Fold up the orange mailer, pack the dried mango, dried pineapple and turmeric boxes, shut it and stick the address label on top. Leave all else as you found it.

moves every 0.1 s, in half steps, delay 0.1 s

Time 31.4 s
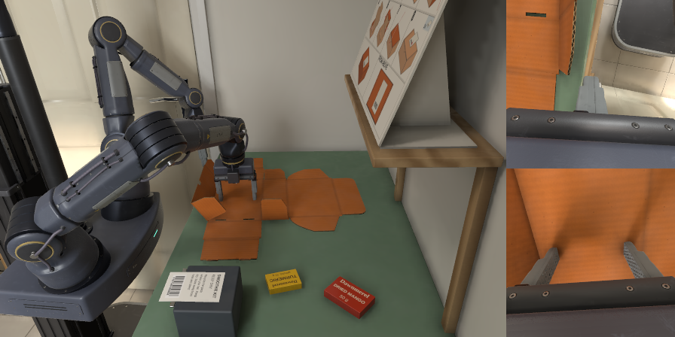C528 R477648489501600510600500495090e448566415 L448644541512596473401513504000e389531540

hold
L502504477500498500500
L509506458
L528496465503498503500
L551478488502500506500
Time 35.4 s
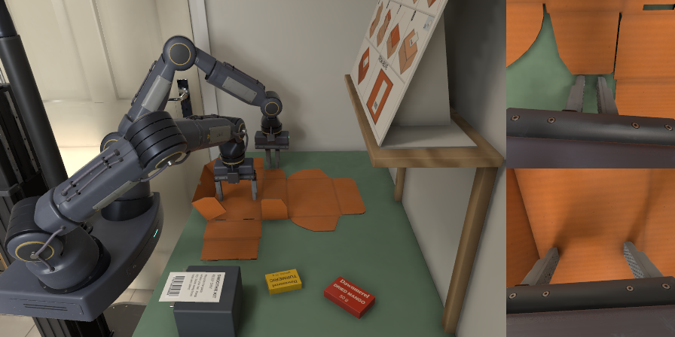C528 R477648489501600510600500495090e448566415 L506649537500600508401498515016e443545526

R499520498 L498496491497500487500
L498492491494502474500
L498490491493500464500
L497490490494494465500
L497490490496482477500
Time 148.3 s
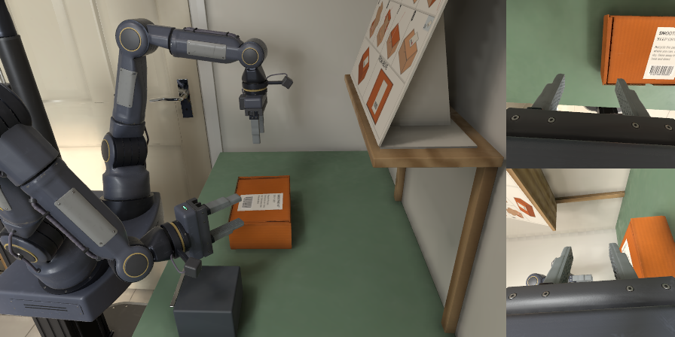C528 R485606412582500557500600500050e400537377 L496603497500600500485500401070e420531512

done
